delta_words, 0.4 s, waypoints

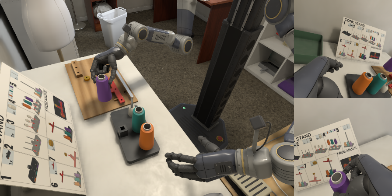R -152 481 549, -6 59 -80, -100 -1 7, 25, tips 15 18 124, 15 73 125, 7 44 65, -9 40 58, -21 40 53. L 126 492 279, -43 57 70, 85 0 52, 96, tips 15 12 123, 21 -106 124, 4 -106 125, -13 -107 122, -28 -104 102. Base. Camera 663, 2 72 69, 100 -3 0

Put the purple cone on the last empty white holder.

R right 84 up 46 near 17 ccw 8 close 15t502521496i502480495m500501497r499501498l500501499 L right 0 B500500500
